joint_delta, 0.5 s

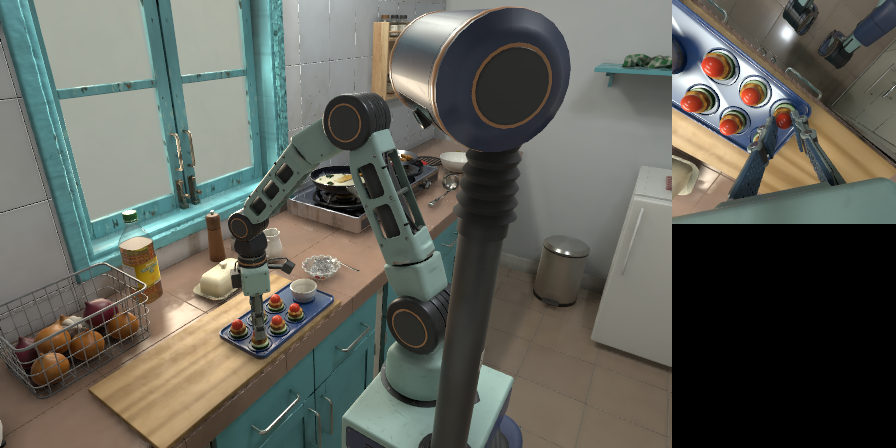R joints 8 22 12 118 -7 41 -45, 444 20 72, 0 0 -100, -80 60 1, 26. Torso joints 318. Base. Camera -209 618 750, 52 -74 -42, -82 -58 0

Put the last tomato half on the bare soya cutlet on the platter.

R494503497501493496508507 B500500500
